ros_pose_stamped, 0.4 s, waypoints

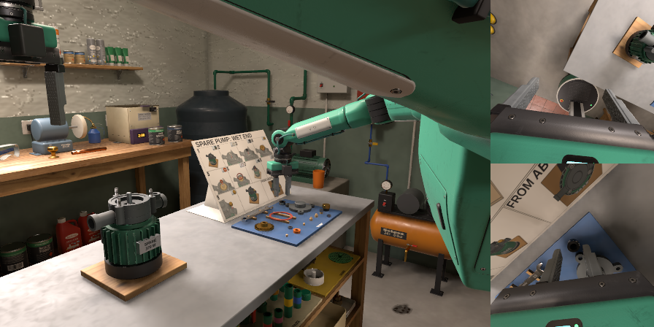R 532 -725 876, 1 1 -100, -76 -65 -1, 36. L 657 192 1225, 0 0 -100, 0 -100 0, 110. Base. Camera 229 518 1265, 33 -92 -21, -94 -34 -1
right_pose: {position: {x: 0.5317, y: -0.7247, z: 0.8756}, orientation: {x: -0.908, y: 0.418, z: -0.003, w: 0.005}}
right_gripper: {position: 0.0359}
left_pose: {position: {x: 0.6573, y: 0.1920, z: 1.2252}, orientation: {x: -1.000, y: 0.000, z: 0.001, w: 0.001}}
left_gripper: {position: 0.1100}
base: {forward: 0.0000, left: 0.0000, turn_left: 0.000}

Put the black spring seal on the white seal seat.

right_pose: {position: {x: 0.5299, y: -0.7245, z: 0.8474}, orientation: {x: -0.909, y: 0.417, z: -0.003, w: 0.005}}
left_pose: {position: {x: 0.6574, y: 0.1917, z: 1.2251}, orientation: {x: -1.000, y: 0.000, z: 0.001, w: 0.001}}
